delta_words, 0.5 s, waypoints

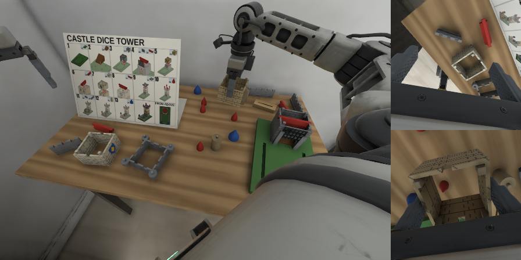R 142 304 482, 1 100 0, 42 -1 91, 88. L -423 205 310, 0 100 0, 83 0 56, 110. Base. Head -34 49. Camera 424, 0 75 66, 100 0 0

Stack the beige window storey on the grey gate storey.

R right 45 up 55 near 67 cw 33 close 10 B500500500
